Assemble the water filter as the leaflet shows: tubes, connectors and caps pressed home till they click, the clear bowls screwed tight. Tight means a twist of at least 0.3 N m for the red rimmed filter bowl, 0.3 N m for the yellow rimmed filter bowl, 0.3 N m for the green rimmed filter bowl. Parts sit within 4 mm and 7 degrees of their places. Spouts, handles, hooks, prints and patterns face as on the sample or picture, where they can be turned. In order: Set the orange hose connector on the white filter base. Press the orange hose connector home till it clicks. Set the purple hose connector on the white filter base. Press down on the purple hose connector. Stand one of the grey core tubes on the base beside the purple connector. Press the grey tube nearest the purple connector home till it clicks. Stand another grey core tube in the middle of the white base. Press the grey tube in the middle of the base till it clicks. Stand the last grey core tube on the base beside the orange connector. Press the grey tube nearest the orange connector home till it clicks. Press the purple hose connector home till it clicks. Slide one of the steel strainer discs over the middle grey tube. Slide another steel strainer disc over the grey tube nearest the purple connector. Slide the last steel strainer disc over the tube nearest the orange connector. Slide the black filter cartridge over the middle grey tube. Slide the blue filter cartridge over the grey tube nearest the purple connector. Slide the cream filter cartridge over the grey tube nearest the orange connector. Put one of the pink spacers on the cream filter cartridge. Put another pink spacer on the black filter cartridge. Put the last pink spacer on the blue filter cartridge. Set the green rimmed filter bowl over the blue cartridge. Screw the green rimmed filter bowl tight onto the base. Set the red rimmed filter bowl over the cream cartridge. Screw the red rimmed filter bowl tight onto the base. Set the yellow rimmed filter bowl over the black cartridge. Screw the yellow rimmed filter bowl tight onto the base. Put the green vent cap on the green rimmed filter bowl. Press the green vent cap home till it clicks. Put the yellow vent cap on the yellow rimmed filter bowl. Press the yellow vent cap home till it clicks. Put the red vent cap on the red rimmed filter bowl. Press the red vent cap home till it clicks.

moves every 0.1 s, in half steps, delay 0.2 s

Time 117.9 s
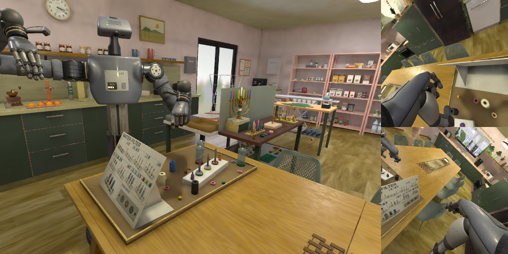C515 R357509443500600500578500437096t515488623i521606624m504606625r487607622l472604602e274498487 L484568486498600501517499599028t516483607i516423608m506456574r490459566l479461559e490573566

hold
hold
hold
B500500499
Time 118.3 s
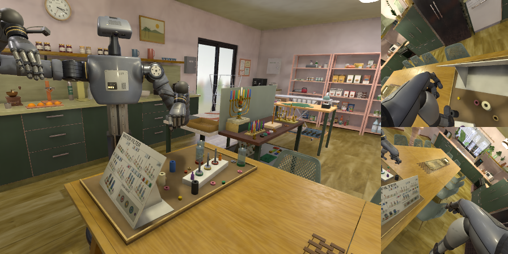C515 R357509443500600500578500437096t515488623i521606624m504606625r487607622l472604602e274498487 L482570485500600500517500599028t516483607i516423608m506456574r490459566l479461559e489574567

B500500492
B500500478
R498500501 B500500462
L496500499 B500500448
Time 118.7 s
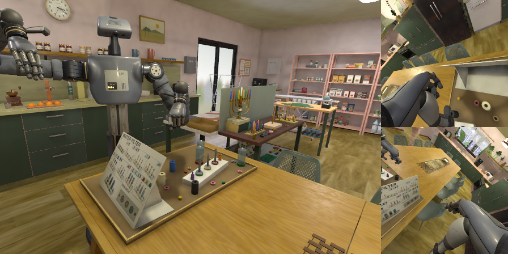C515 R356509443500600500577500437096t515488623i521606624m504606625r487607622l472604602e273498488 L481570484500600500517500598028t516483607i516423608m506456574r490459566l479461559e489574566

R494500500 B500500437
R494500502 B500500430
L498498501500502500500 B500500428
L500500500 B500500429
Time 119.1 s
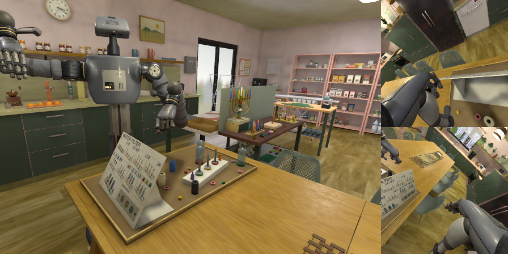C515 R338509449499600500568500426096t515488623i521606624m504606625r487607622l472604602e262498505 L467570471499600500531500595028t516483607i516423608m506456574r490459566l479461559e487574551

B500500433
B500500440
B500500452
R502500499 B500500466
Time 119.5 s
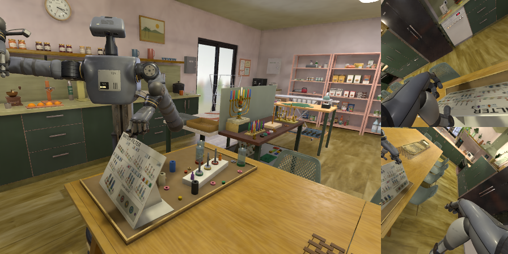C515 R315509460500600500553500415096t515488623i521606624m504606625r487607622l472604602e251498533 L446570458499600500549500587028t516483607i516423608m506456574r490459566l479461559e480574531

L504500501 B500500482
R506498498 L506500500500498500500 B498500499
B491500519
R504498499 B482499539
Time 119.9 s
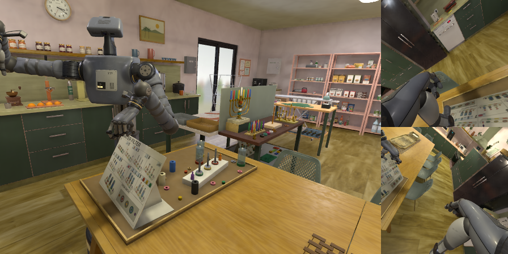C515 R300509471500600500541500409096t515488623i521606624m504606625r487607622l472604602e247498548 L430570451500600500560500580028t516483607i516423608m506456574r490459566l479461559e474574521

R506498504 L505498507 B474499553
L506496511 B472499558
B473499553
B479499543
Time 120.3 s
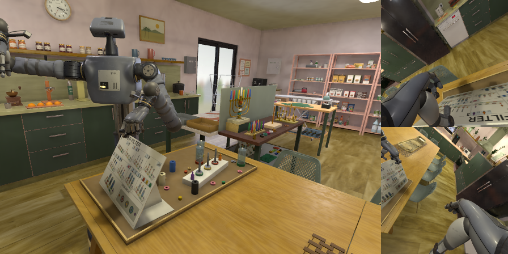C515 R308509468500600500548500412096t515488623i521606624m504606625r487607622l472604602e251498541 L440570459500600501553499585028t516483607i516423608m506456574r490459566l479461559e480574536

B489500523
R495504491 L495502491
R495504491
hold
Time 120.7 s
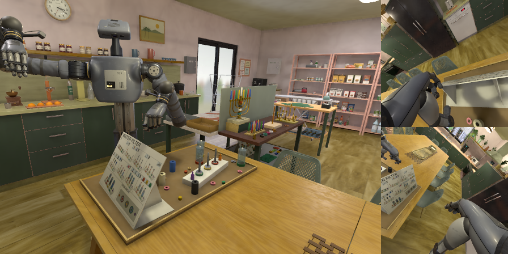C515 R326508471499600500560500420096t515488623i521606624m504606625r487607622l472604602e256498533 L457570481499600500540501592028t516483607i516423608m506456574r490459566l479461559e484574558

hold
hold
hold
hold
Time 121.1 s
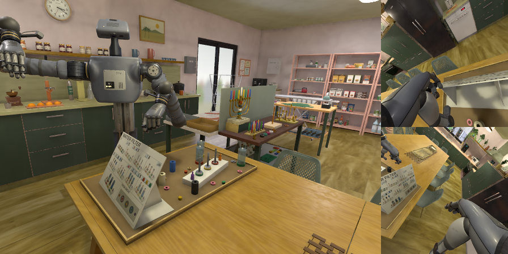C515 R325509469500600500560500420096t515488623i521606624m504606625r487607622l472604602e256498533 L456570478500600500541500591028t516483607i516423608m506456574r490459566l479461559e484574557

hold
hold
L503500501
L510506505
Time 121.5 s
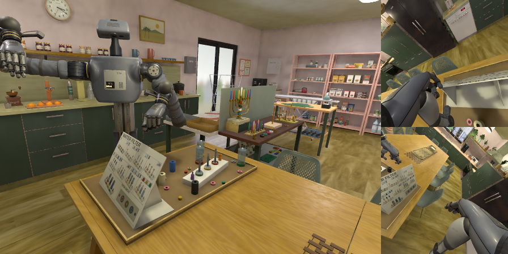C515 R325509470500600500560500420096t515488623i521606624m504606625r487607622l472604602e256498533 L456570479500600500541500591028t516483607i516423608m506456574r490459566l479461559e484574557

L519512506
L532522507
L544530510
L556540514
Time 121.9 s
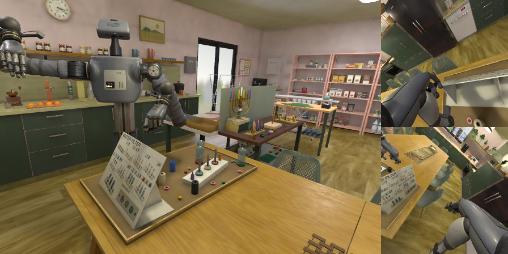C515 R325509470500600500560500420096t515488623i521606624m504606625r487607622l472604602e256498533 L458571479500600500541500591028t516483607i516423608m506456574r490459566l479461559e485574558

L563544515
L559542515
L549534512
L537526508
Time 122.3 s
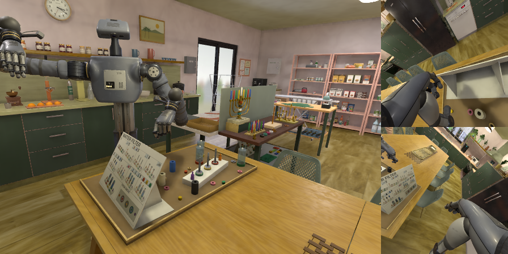C515 R325509470500600500560500420096t515488623i521606624m504606625r487607622l472604602e256498533 L470579482500600500541500591028t516483607i516423608m506456574r490459566l479461559e488574568

L525518506
hold
L503502501
hold
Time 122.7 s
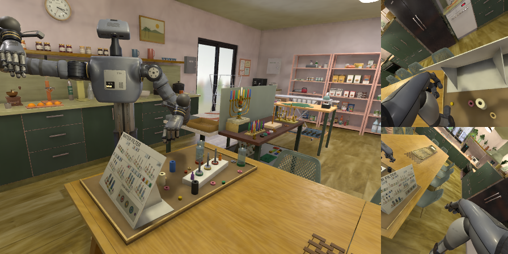C515 R325509470500600500560500420096t515488623i521606624m504606625r487607622l472604602e256498533 L478585484499600500541500591028t516483607i516423608m506456574r490459566l479461559e489574574

L500500500
hold
B500500502
B499500507
B499500512
B499500518
B498500522
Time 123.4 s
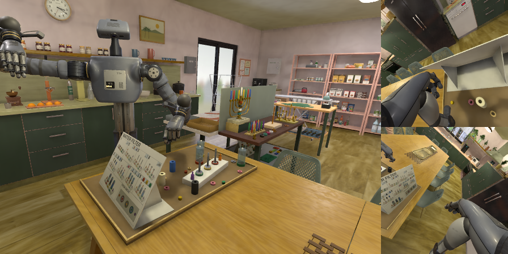C515 R325509470500600500560500420096t515488623i521606624m504606625r487607622l472604602e256498532 L479585484500600500540500591028t516483607i516423608m506456574r490459566l479461559e490574575

R502500499 L503500501 B497500527
B497500532
B497500537
R502500499 B497500541
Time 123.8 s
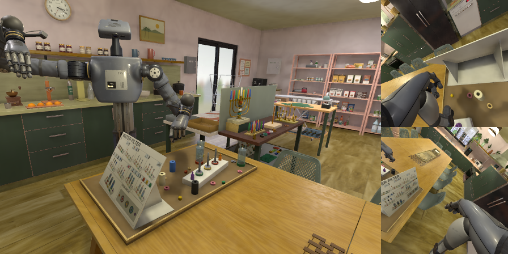C515 R332509467500600500564500423096t515488623i521606624m504606625r487607622l472604602e260498525 L484585490500600500535500594028t516483607i516423608m506456574r490459566l479461559e490574583

B496500545
R502500499 B496500549
L501500502 B495500553
B495500557
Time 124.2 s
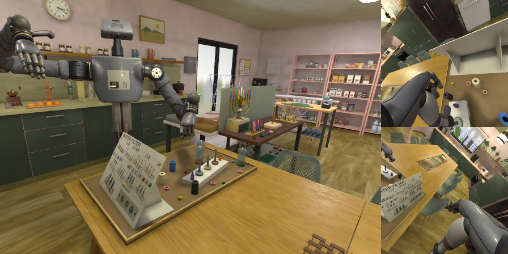C515 R348509463500600500574500432096t515488623i521606624m504606625r487607622l472604602e268498512 L496585506500600500523500597028t516483607i516423608m506456574r490459566l479461559e490574597

B495500561
B495500565
R502500499 B494500568
B493500572
